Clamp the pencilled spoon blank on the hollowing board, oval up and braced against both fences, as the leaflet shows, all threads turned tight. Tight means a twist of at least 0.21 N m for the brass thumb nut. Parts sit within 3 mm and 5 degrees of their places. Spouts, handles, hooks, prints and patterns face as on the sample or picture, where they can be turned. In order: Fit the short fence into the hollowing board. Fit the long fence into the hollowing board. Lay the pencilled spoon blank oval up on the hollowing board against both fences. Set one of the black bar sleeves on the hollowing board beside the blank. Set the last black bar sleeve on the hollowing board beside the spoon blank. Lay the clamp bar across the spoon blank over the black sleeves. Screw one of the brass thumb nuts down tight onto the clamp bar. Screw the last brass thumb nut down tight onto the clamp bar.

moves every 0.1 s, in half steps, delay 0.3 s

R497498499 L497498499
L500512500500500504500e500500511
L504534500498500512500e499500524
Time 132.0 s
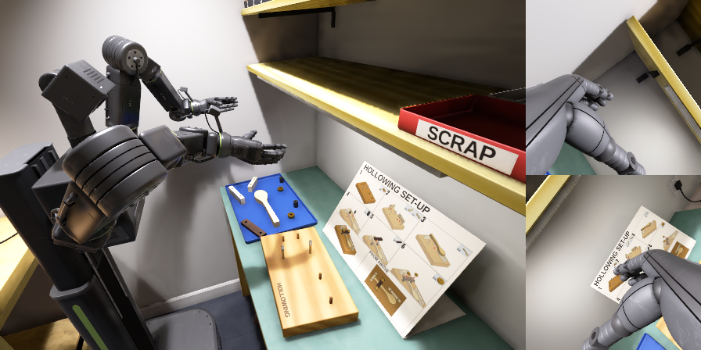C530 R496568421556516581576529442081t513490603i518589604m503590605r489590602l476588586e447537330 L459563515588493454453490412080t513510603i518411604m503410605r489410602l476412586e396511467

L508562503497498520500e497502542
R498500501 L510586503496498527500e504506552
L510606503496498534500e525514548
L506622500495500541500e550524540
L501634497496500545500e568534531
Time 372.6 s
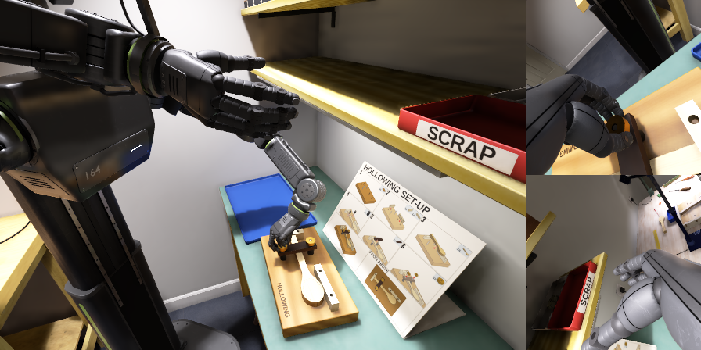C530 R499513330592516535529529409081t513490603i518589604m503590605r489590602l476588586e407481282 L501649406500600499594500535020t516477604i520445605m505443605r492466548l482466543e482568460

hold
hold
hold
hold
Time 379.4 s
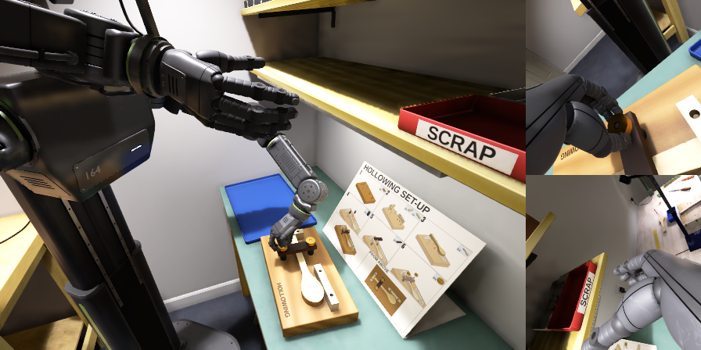C530 R499512330592516535529529409081t513490603i518589604m503590605r489590602l476588586e406481282 L501649406500600498595501532021t513477604i520443605m505443605r491464547l482465543e484566459

L496498500500428500500t501501500i500498500m500498500
L496498501498396501500t501501500i499497500m500498500
L496498501498378501500t501502500i500496500m500497500
L496498501498368501500e458484590
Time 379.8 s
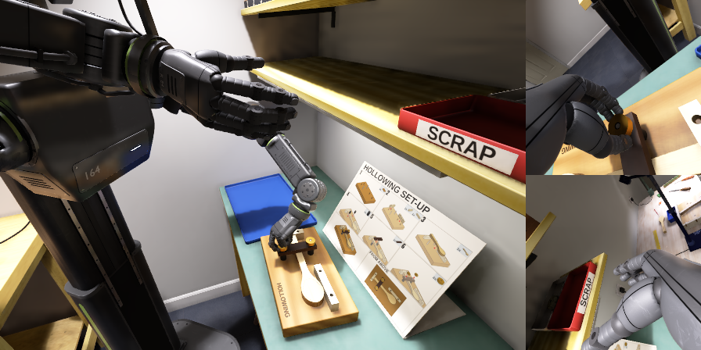C530 R499512329592516535529529409081t513490603i518589604m503590605r489590602l476588586e406481282 L501649405501600499588500547025t513480605i520442605m506442605r492465547l482465543e483565462

L498498501498366501500t501502499i500500499m500499500
L498498501498374501500t500502500i500502500r500500501l500500501
L496496501496386501500t499501500i500501500r500502503l500500503
L495494498494398500500i500500501r500501505l500502504e471494540
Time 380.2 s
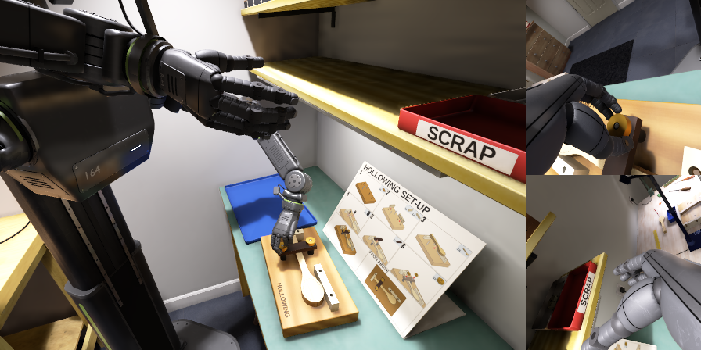C530 R499512330592516535529529409081t513490603i518589604m503590605r489590602l476588586e406481282 L501649406501600500548499588030t514482605i520438605m506439605r492465547l482465543e478564473

L493494494494402500500m499501500e445530539
L493496492494402500500l501501502
L497496497496394500500r499500502l501501502
L503496501497382497500r499500502l501500502
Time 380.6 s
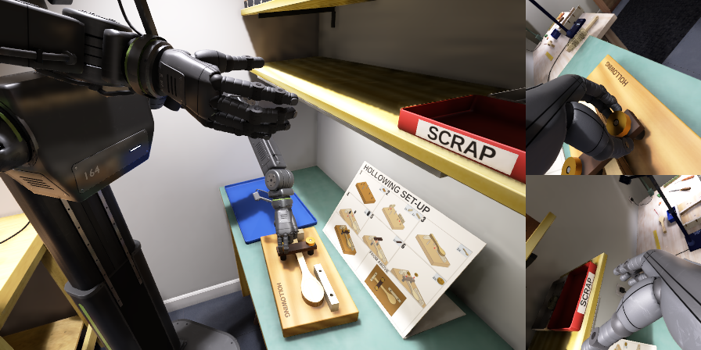C530 R499512329592516535529529409081t513490603i518589604m503590605r489590602l476588586e406481282 L501649406500600501481499598031t513483605i520439605m506439605r492466552l482466547e472561483

L506496504499372496500
L506496504500364496500t499500500r500500502l500500501
L504496505500374496500l500500501e423592451
L502496506500410496500
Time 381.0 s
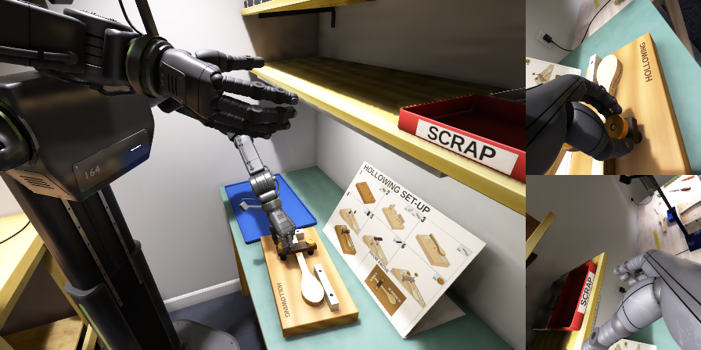C530 R499512330592516535529529409081t513490603i518589604m503590605r489590602l476588586e406481282 L500649405499600499430500572031t513483605i520439605m505439605r491466554l482467549e458575485

Li500499500
L497498503501478497500
L496500501500492500500
L496500501
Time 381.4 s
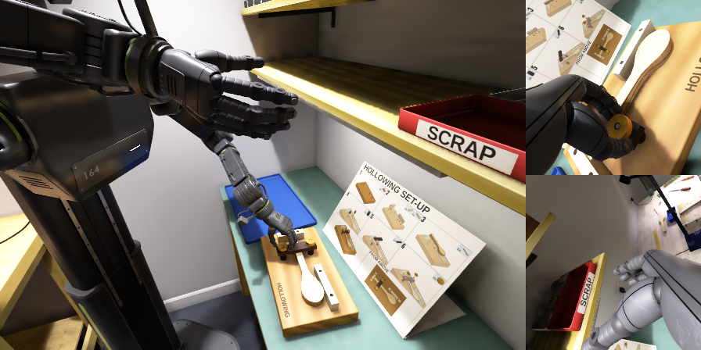C530 R499512329592516535529529409081t513490603i518589604m503590605r489590602l476588586e407481282 L501648405501600499404501527031t513483605i520439605m505439605r492466555l482467550e449585480

hold
Lt500496500i500504500m500504500
L498498501500504500500t500495500i500506500m500505500
L498500501500506500500t500495500m500505500
L498500501500510500500t500495500i500501500m500500499
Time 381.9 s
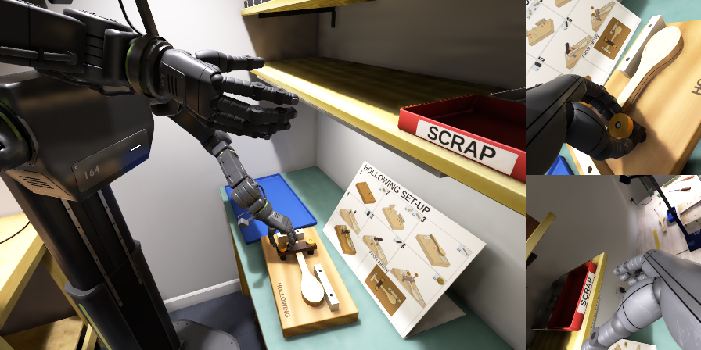C530 R499512330592516535529529409081t513490603i518589604m503590605r489590602l476588586e407481282 L501648406501600499402501522031t512483605i520438605m505439605r492466555l482467550e448586479

L496500501500514500500t500497499i499503499m500502499
L496498501500522500500t501487496i499508498m500507497r500500499l500500499
L498498501500536500500t502479493i498514497m500513496r500500497l500500498
L498500501502570499500t502478492i498514496
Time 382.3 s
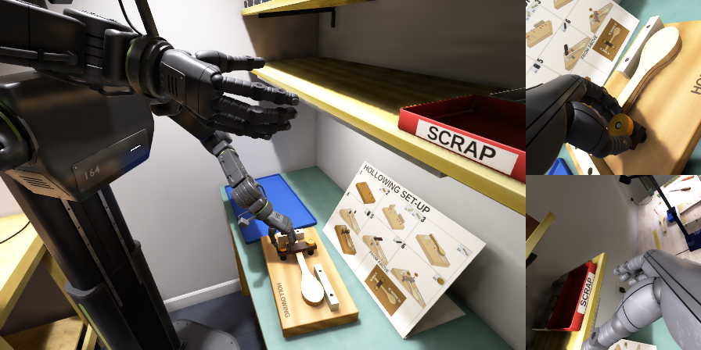C530 R499513329592516535529529409081t513490603i518589604m503590605r489590602l476588586e407481282 L501648406501600499403501524025t513479605i520442606m505442606r492466555l482467550e448586480

L498500501502602499500t500483495i498511497m500510497l501500498
L497500499500624500500t500481494m500510496r500500498l501499498
L496498501498630501500r500500498
L499498503497618499500t502478492i499511496m500512495r500500498l500500498
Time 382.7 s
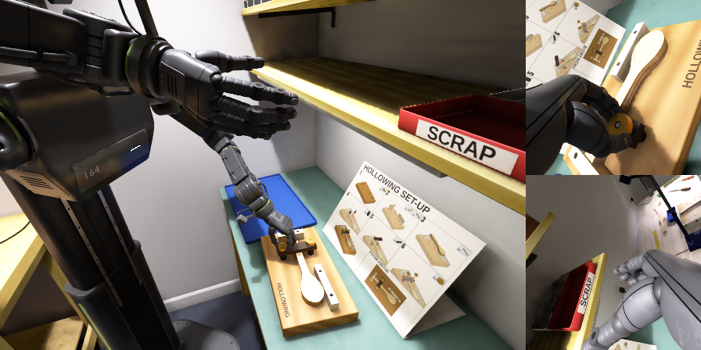C530 R499512329592516535529529409081t513490603i518589604m503590605r489590602l476588586e407481282 L501649406501600500409501542021t514477604i520443606m505443605r492466553l482467548e451582482

L504496505497602499500t504476491i499511497m500514495r500500498l500500498
L506496504499592496500t504479493i499509497m500512495r500500498
L505496502501592497500t504477492i499510497m500513495r500499498l500500498
L502496499499596498500t501477491i498512496m500514495r500499498l500499498
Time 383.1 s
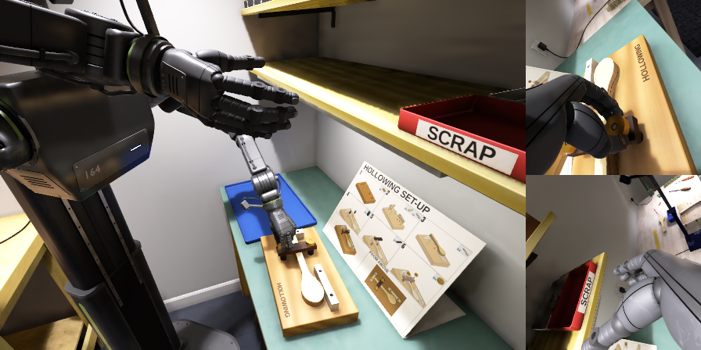C530 R499512330592516535529529409081t513490603i518589604m503590605r489590602l476588586e407481282 L500649405500600500456500590020t511477604i519445605m505442605r492466551l482466546e465568485

L497496499498596501500t498478492i498514496
L495496498496590501500t496478492r500499499e523518454
L495496498496580501500
L495496498498566501500t494478491
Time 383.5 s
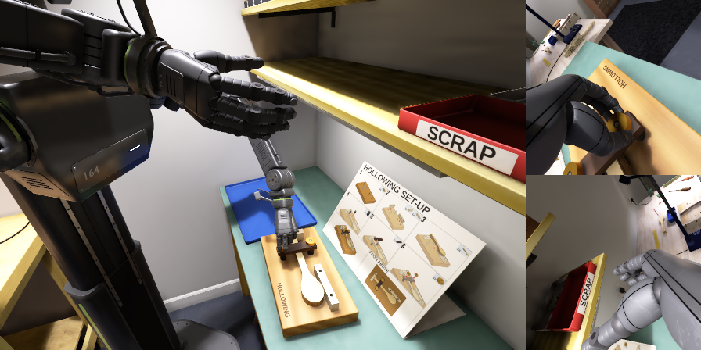C530 R499512329592516535529529409081t513490603i518589604m503590605r489590602l476588586e406481282 L501649406502600501512499599020t518476604i520443605m505443605r492465548l482466543e475562479

L496496500498546501500
hold
Lt492477491m500512495r499499499
hold
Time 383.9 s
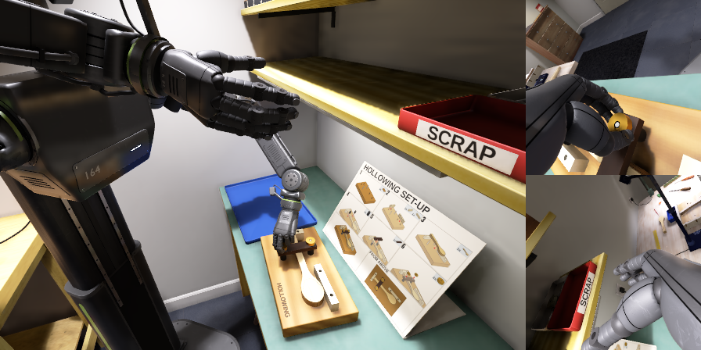C530 R500513329592516535529529409081t513490603i518589604m503590605r489590602l476588586e407481282 L501649406501600499548501588020t518476604i520443605m505444605r492465548l482465543e477563474

hold
Lt491477491i499513496
L496496500500504500500
L496496500502518499500t490477491
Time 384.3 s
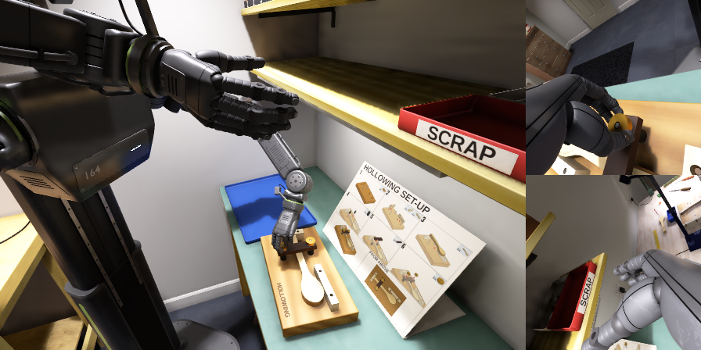C530 R499512330592516535529529409081t513490603i518589604m503590605r489590602l476588586e406481282 L501649406501600498557501582020t518476604i520443605m505444605r491464547l482465543e478564472

L496498500502534499500
L496498500500546500500t490476490i498512496
L497496499500548500500
L497496499500536500500
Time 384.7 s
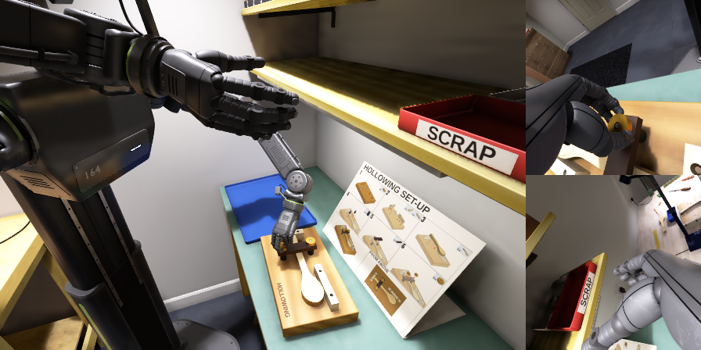C530 R499512330592516535529529409081t513490603i518589604m503590605r489590602l476588586e406481282 L501649406501600499562501578020t517477604i521444605m505444605r491464547l482465543e479564471

Lt489476490
hold
hold
hold
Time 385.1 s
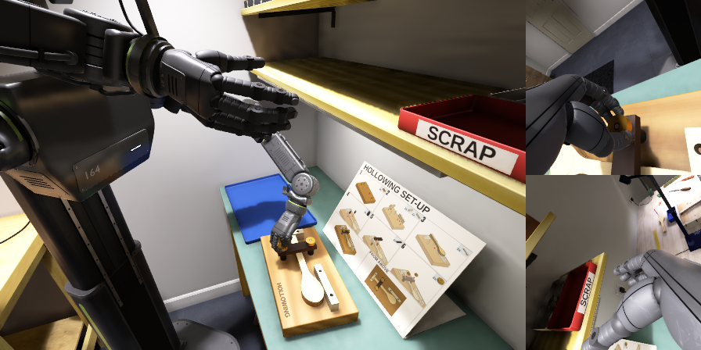C530 R499513330592516535529529409081t513490603i518589604m503590605r489590602l476588586e406481282 L501649406500600499576501565020t517477604i521444605m505444605r491464547l482465543e480565467

Lt490477491i498510497
Lt494489497i499505499m500506498
L497496499t500501500i500499500m500501500
L497494499i500499500m500499500
L497492499t499501500i500498500m500498500
L498486501t498501500i500498500m500497500
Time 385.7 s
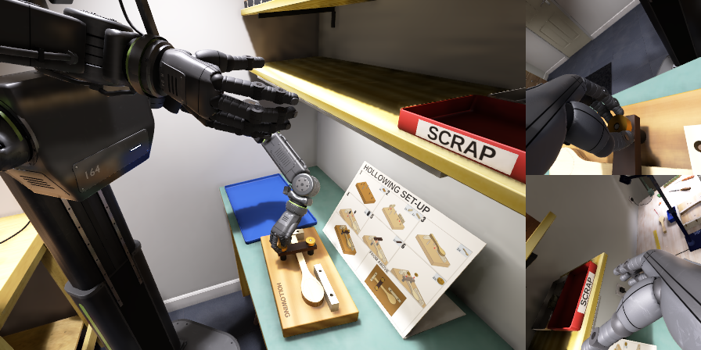C530 R499512330592516535529529409081t513490603i518589604m503590605r489590602l476588586e406481282 L501649406500600499577501564021t518477604i521444605m504444606r491464547l482465543e481565467

L498478501t498502500i500497500m500497500
L498470501t496509500i500492500m501492500r500500501l500502502e506480510
L498466501t496509500i499493500r500502505l500502505
L497474499t496507500r500501504l500501503
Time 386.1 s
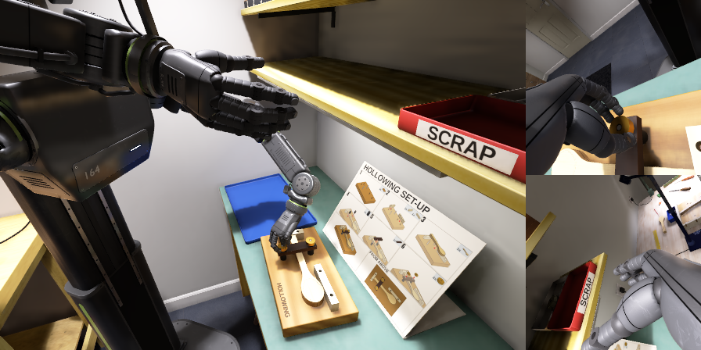C530 R499512329592516535529529409081t513490603i518589604m503590605r489590602l476588586e406481282 L501647406500600499578501563027t518480605i521441605m504441606r491464547l482465543e481564467

Lt498502500i499498500r500502506l501500502
Ll501500501
Lt499500500r500501504
L498498501l500500501
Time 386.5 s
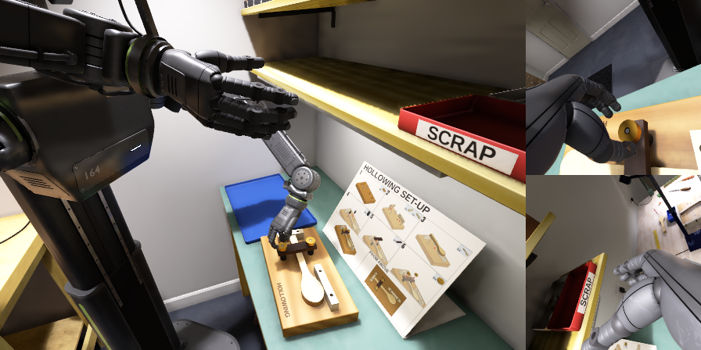C530 R499512329592516535529529409081t513490603i518589604m503590605r489590602l476588586e406481282 L501643405500600499578501563041t514488605i520434605m505434606r491465551l481467546e482562469

Ll500500501
L498494501t500502500i500497500m500497500l500500501
L496474501498500501500t500508500i500492500m500492500l500500501
L492448501495500504500t500513500i500487500m500487500l500500501
L478422500493500509500t500517500i500483500m500484500l501500501
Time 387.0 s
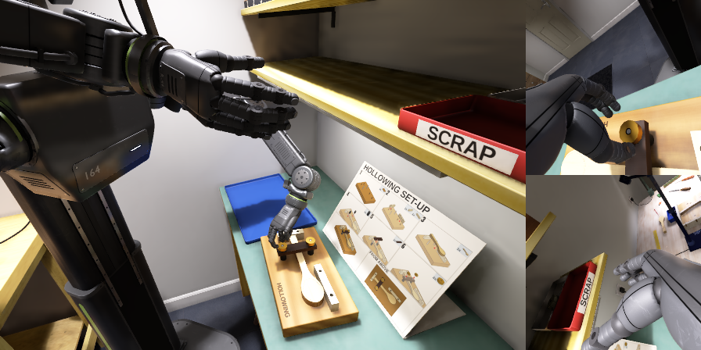C530 R499512329592516535529529409081t513490603i518589604m503590605r489590602l476588586e406481282 L501643406500600499578501563042t513488605i520434605m505434606r491466555l482467548e482562469

L461408498490500513500t500516498m500484499l501500501
L435404498489500515500t500510498i500492499l501500501
L411410497488500518500i500496499
L393424495488500520500l500500501e475474551
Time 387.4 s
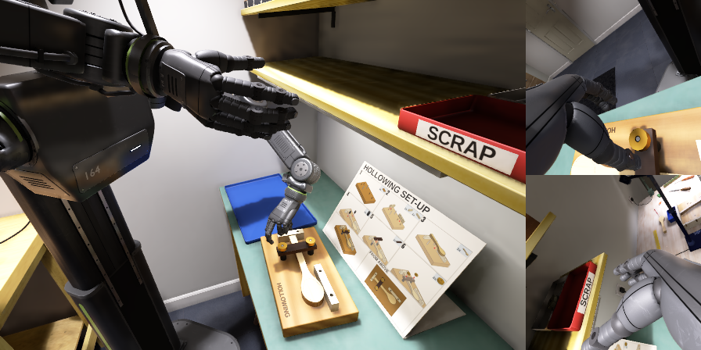C530 R499513329592516535529529409081t513490603i518589604m503590605r489590602l476588586e406481282 L499635406498600496578504563073t513504605i520417606m505419606r491466555l482467549e481559472

L382440495488500520500e473478547
L384456494488500518500e476484537
L392468493489500515500
L409476493490500513500
